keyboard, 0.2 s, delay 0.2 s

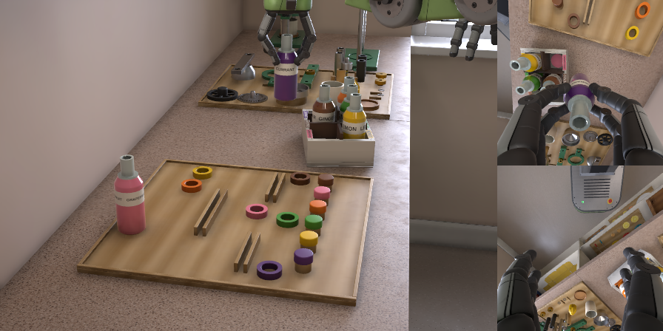R 480 371 1456, 0 100 0, -76 0 -65, 126, tips 18 -74 147, 18 74 147, -18 74 147, -18 -74 147. L 75 381 1414, 0 100 0, -100 0 0, 26, tips 19 20 146, 18 -22 146, -18 -22 146, -18 22 146. Base. Camera 591, 0 40 92, 100 0 0

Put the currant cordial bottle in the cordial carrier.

L> d32 f2 w22 x15
